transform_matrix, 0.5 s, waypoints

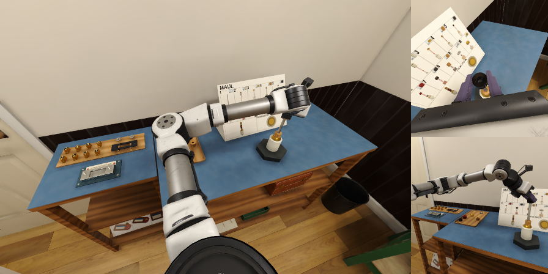R 859 -189 256, 74 -23 -63, -29 -96 0, 30. Base. Head 13 44. Camera 250 19 631, 70 16 -69, 23 -97 0
matrix: 0.605 -0.292 0.741 0.859 -0.182 -0.957 -0.228 -0.189 0.775 0.003 -0.632 0.256; gripper: 0.030
base: 0.000 0.000 0.000
head: 0.230 0.767

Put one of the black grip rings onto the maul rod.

matrix: 0.605 -0.290 0.741 0.859 -0.183 -0.957 -0.225 -0.189 0.775 0.001 -0.632 0.215; gripper: 0.000
head: 0.229 0.767
